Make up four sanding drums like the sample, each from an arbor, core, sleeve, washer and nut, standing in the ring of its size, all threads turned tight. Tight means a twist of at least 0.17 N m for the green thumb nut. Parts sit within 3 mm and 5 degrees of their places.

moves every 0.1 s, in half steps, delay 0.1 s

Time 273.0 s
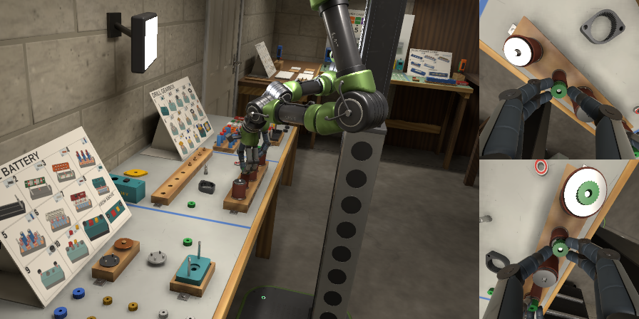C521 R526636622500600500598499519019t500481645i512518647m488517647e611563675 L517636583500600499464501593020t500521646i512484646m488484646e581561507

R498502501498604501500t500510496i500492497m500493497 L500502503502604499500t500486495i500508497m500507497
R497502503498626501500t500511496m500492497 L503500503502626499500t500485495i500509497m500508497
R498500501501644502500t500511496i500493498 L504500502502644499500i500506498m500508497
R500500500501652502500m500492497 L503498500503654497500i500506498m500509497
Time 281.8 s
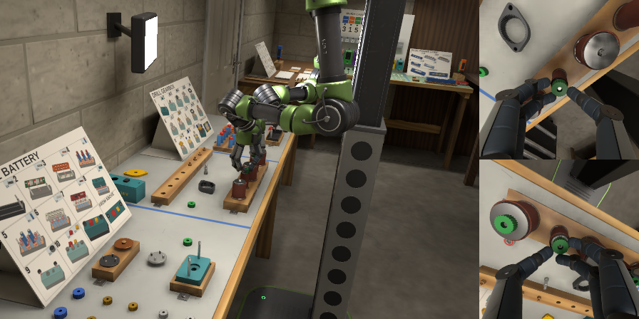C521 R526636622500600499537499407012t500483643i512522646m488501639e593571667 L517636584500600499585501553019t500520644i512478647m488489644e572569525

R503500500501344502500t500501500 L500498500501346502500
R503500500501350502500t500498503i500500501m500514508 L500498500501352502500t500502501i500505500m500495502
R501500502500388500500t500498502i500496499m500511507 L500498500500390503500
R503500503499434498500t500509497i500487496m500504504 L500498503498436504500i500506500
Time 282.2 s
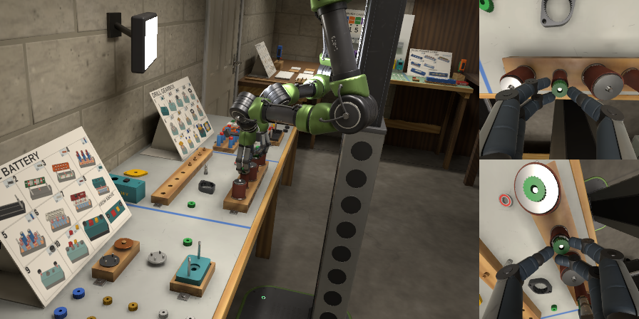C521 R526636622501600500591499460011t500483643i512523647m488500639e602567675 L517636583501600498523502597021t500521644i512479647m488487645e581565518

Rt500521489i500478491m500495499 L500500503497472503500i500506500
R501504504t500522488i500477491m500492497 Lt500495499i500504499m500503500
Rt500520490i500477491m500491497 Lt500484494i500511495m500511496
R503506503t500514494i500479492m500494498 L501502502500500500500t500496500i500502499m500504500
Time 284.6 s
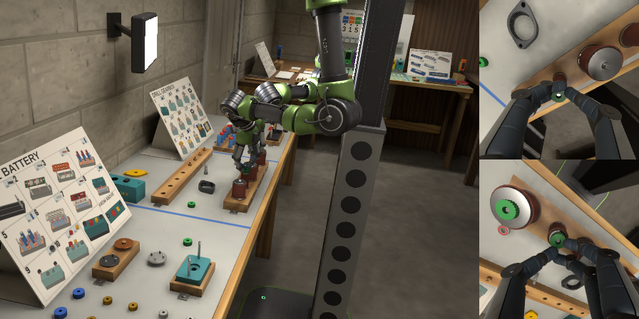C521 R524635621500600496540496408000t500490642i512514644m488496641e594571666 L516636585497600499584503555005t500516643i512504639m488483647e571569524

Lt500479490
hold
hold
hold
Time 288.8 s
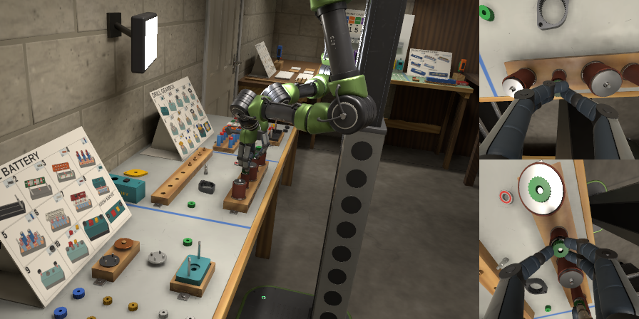C521 R526636623502600498587497451013t500484645i512515646m488514646e601567674 L517635584498600497546504589000t500510641i512505640m488485646e578566519

R500500500500554500500 L497512497498554501500
R502500499500554500500 L497512497498554501500t500486494i500505498m500517493
R500500497500554500500 L495512497500554500500t500485493m500517492
R497500497500554500500i500482492 L493512498500554500500i500506497m500518492
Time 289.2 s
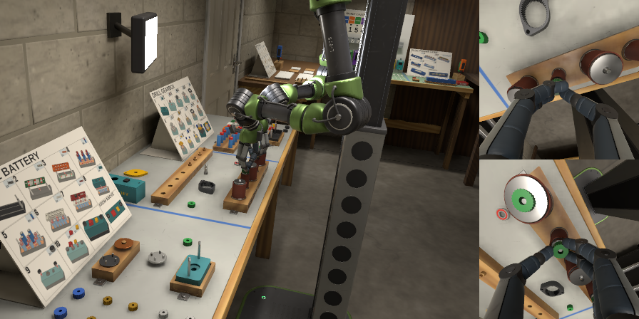C521 R526636623502600498573497432013t500484645i512513646m488515646e599568672 L518635584497600497566504575000t500509640i512505640m488486646e576567521

R496500495500554500500 L493512498498554501500
R496500495500554500500 L492512499498552501500
R496500495500556500500m500477490 L491512502498538501500t500487494m500516492
R493500495500552500500i500488494m500475489 Li500505498m500515493
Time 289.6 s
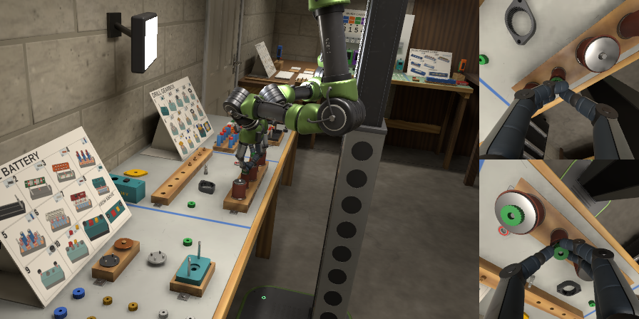C521 R527636623500600498549498413011t500485644i512508645m488518647e596570669 L519635584497600497585504553000t500508640i512505640m488488645e572569523

R493500495502540499500 L490512504501512502500t500488495
Ri500491496m500473488 Li500504498m500514494
Lm500513494
hold
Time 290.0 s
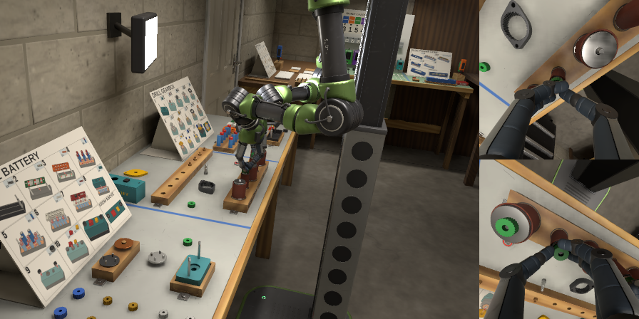C521 R527636623501600498534498406010t500485644i512506644m488519647e594571667 L519635583497600498587504549000t500508640i512505640m488488645e571569523

Ri500493496m500472487
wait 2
R492500497497516500500 L490512504498514501500
R493500498499528498500 L490512504498526501500
R493500498499528498500i500494497 L490512504500526500500
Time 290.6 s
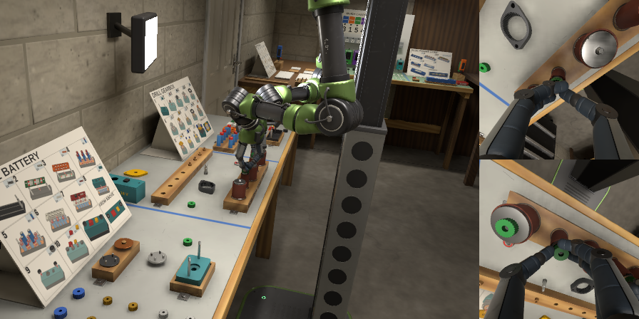C521 R527636623501600498532498405010t500485644i512506644m488519647e594571666 L519635583497600497588504548000t500508640i512505640m488489645e571569523

L490512504501518502500t500487494i500505498m500514493
R492500497500510500500i500496498m500471486
Ri500499500m500470486
R492500497i500502501m500470485
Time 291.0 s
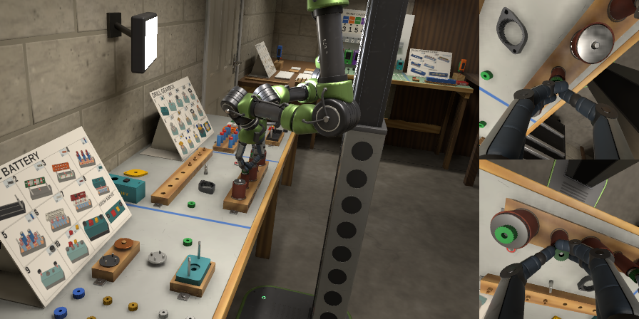C521 R527636623501600498521498402008t500486644i512502642m488519647e593571665 L519635583497600497593504538000t500508640i512505640m488489645e570570524

hold
hold
R492500497498476501500i500503502m500469485 L490512506501478502500
R492500497498458501500t500519491i500502502m500476490 L488510505503458503500t500488495m500512494
R492500497498456501500t500507497i500501500m500491497 L488506505503458503500t500495499i500497502m500506497
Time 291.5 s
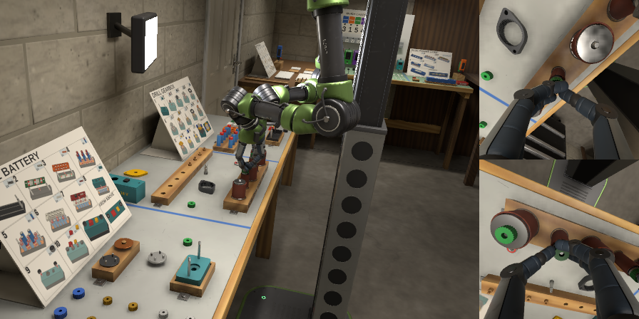C521 R527636623501600498522498402008t500487644i512503642m488519647e593571665 L519635583497600497592504539000t500508640i512505640m488489645e570570524

Rt500499500m500501500 L488502505t500509504i500481506m500492502
R493498495t500498500i500502500m500502500 L490500504t500518505i500473506m500482503
R493496495t500498500i500503500m500503500 L490498504t500521505i500476506m500480503
R493492495t500497500i500505501m500504500 L491496502i500471506m500480503
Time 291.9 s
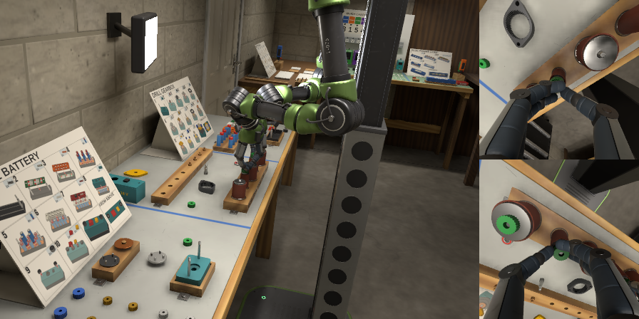C521 R527636623501600498539498408012t500484645i512504642m488521647e595570667 L518635584497600498584504554004t500514643i512498641m488489644e572569523

R493488495500500500500t500490500i500520503m500508499 L496494498t500506501i500474505m500492501
Rt500490501i500525504m500505500 L499494498i500475504m500498501
Ri500528504m500502500 L500494497t500499500i500496501m500502500
Ri500518503m500499500 Lt500499500i500505500
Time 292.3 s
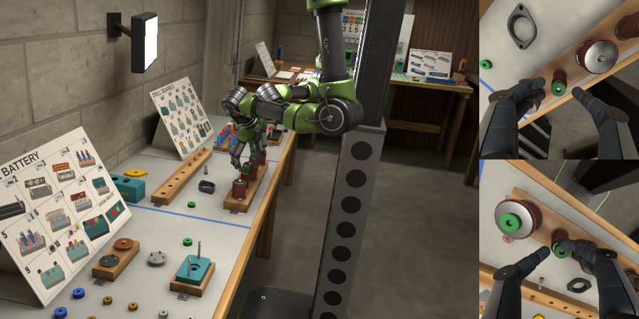C521 R526635623501600498540497408033t500474645i512521645m488528647e594570667 L517634584496600498584505555043t500528645i512466647m488472647e572569523

Ri500503501 Li500508499
Ri500496500
Ri500494500
hold
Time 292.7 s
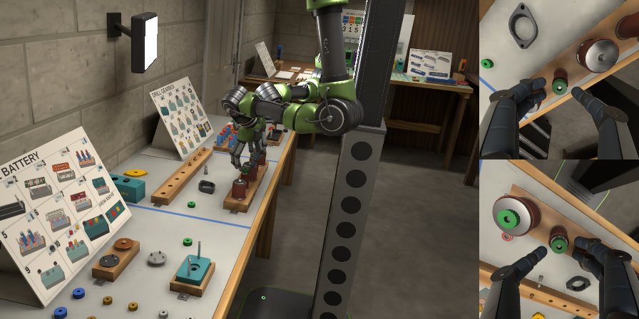C521 R526635622501600498539498408038t500473645i512529647m488527647e594570667 L517633584496600498584504555038t500528645i512473647m488473647e572569523

hold
R503500500
hold
hold
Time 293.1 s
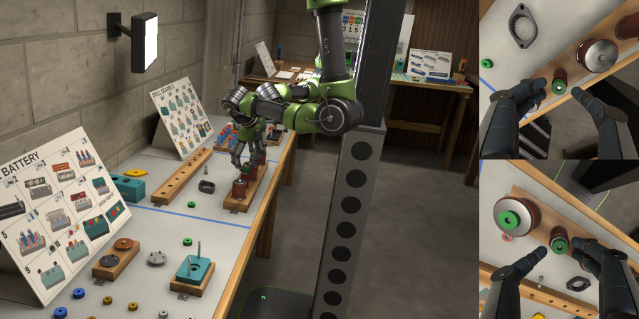C521 R526635623501600498539498408037t500473645i512527647m488527647e594570667 L517633584496600498583504555037t500528645i512473646m488473647e572569523

L500478500500494500500
L496456498500486500500
L478444493500474500500
L458448486500462500500
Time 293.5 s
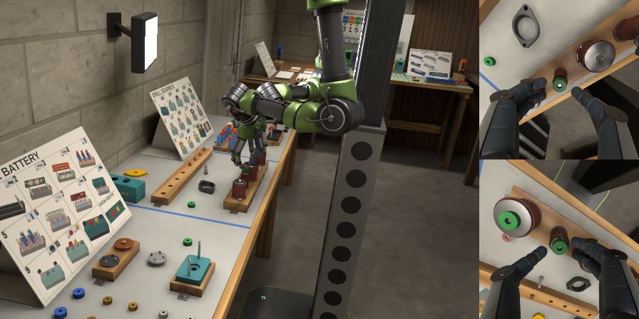C521 R526635623501600498539498408037t500473645i512526647m488527647e594570667 L517630584496600498581504558037t500528645i512473646m488473647e573569523

L438464477500454500500
R500496500m500499500 L427480471500452500500
R495480494500494500500t500505499i500496499m500495499 L420490463502450499500
R487462482500486500500t500502500i500498500m500498500 L421496458502450499500
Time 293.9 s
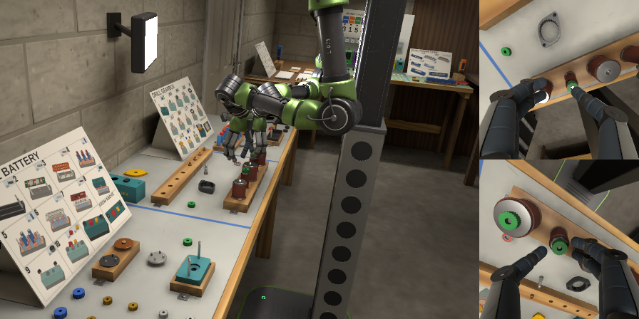C521 R526634623501600498540498408035t500473645i512526646m488526647e594570667 L506624580497600497563504577037t500528645i512473646m488473647e574570529

R468458457500472500500t500507498i500495499m500495499 L425498451500450500500
R449464433500462500500t500499500i500500501m500501500 L432500443500450500500
R434478412501454502500i500501500m500501500 L439500433500450500500
R426488403501450502500t500497501 L444500427500448500500
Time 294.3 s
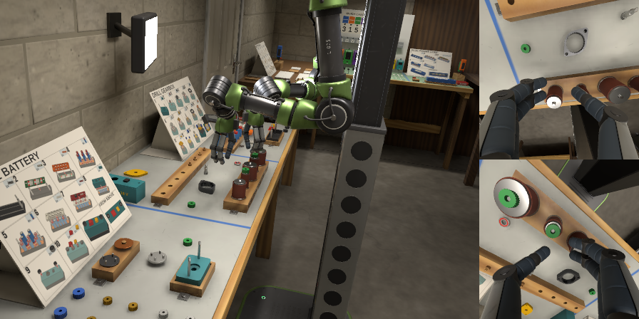C521 R521629616501600498552497415030t500477645i512523646m488523646e591571665 L496624573499600498544503590037t500528645i512473646m488473647e572571535

R422494398501448502500i500501500 L450500421500448500500
R422498398500448500500 L454498420498448501500
R422498398498448501500 L457498421498450501500
R422498398498448501500 L460498421498450501500
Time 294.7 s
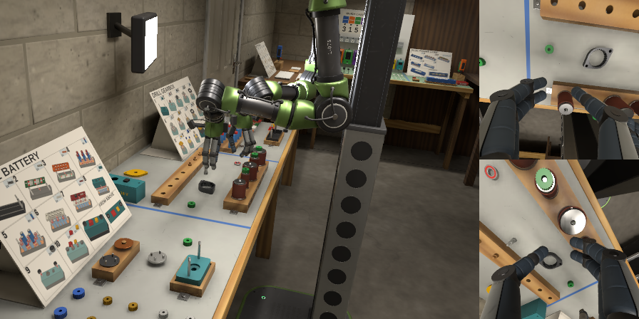C521 R509628601502600499573498432033t500474645i512525646m488524646e581574655 L488624561500600498518502598037t500528645i512473646m488473647e572571540

R422498398500448503500 L460500421501450502500
R422498398500448503500 L462500419501450502500
R422498398500448503500 L465500417500448500500
R423498400500448503500 L469498416498448501500
